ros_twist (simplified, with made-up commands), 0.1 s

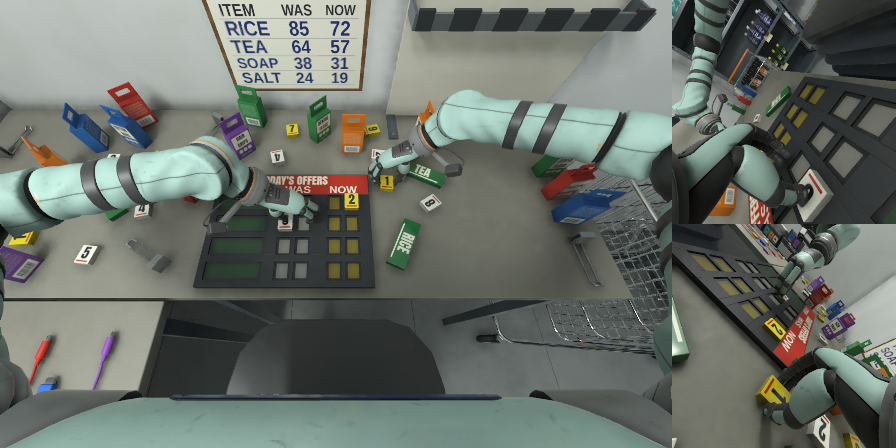R 499 -119 14, 0 -1 -100, 5 100 -1, 24, tips 13 20 104, 17 57 105, 3 57 105. L 389 80 38, 14 -6 -99, 3 100 -5, 36, tips 13 -14 105, 17 -63 105, 3 -63 105. Base. Head 0 54. Camera 143 0 502, 45 0 -89, 0 -100 0

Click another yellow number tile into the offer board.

right_twist: {linear: {x: -0.006, y: -0.001, z: 0.005}, angular: {x: 0.00, y: 0.00, z: 0.00}}
right_gripper: {position: 0.010}
right_thumb: {thumb_x: 0.000, thumb_y: 0.000, thumb_z: 0.000}
right_index: {index_x: 0.000, index_y: 0.000, index_z: 0.000}
right_middle: {middle_x: 0.000, middle_y: 0.000, middle_z: 0.000}
left_twist: {linear: {x: -0.006, y: 0.003, z: -0.041}, angular: {x: 0.00, y: 0.00, z: 0.00}}
left_gripper: {position: 0.035}
left_thumb: {thumb_x: 0.000, thumb_y: 0.000, thumb_z: 0.000}
left_index: {index_x: 0.000, index_y: 0.000, index_z: 0.000}
left_middle: {middle_x: 0.000, middle_y: 0.000, middle_z: 0.000}
cmd_vel: {linear: {x: 0.000, y: 0.000}, angular: {z: 0.00}}
head: {pan: 0.00, tilt: 0.00}
